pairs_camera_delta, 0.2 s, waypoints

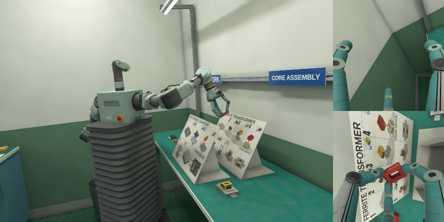R 317 11 1194, 45 89 -4, -82 44 36, 36, tips 0 -18 146, 31 19 146, -21 12 148. L -339 -37 2027, 79 -9 61, 62 12 -78, 142, tips 0 82 147, 71 -41 147, -71 -41 147. Base. Camera 520, -9 -98 -16

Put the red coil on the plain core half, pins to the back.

R: position x=+8 y=+4 z=-86 rotation rx=+3.3 ry=+18.7 rz=-1.1 grip=-15 thumb thumb_x=+0 thumb_y=+7 thumb_z=-3 index index_x=-11 index_y=-6 index_z=-3 middle middle_x=+13 middle_y=-7 middle_z=-6 | L: position x=+0 y=+0 z=+0 | base forward=+0 left=+0 turn_left=+0.0
